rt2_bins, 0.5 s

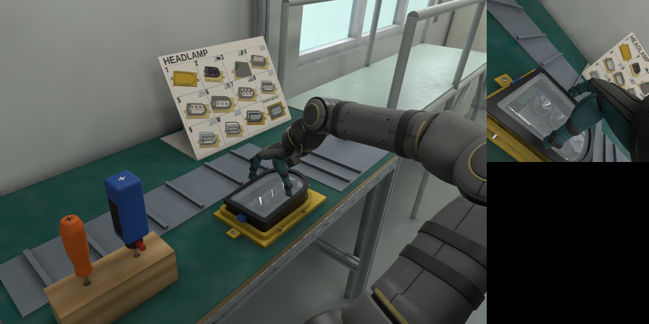R 397 -300 69, 0 0 -100, 100 1 0, 81, tips 13 -13 102, 18 90 104, 3 92 104. Base. Camera -2 215 507, 59 -63 -51, -73 -68 1

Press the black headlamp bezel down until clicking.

0 128 128 121 128 128 128 0 128 128 128 128 128 128 128 128 128 128 128 128
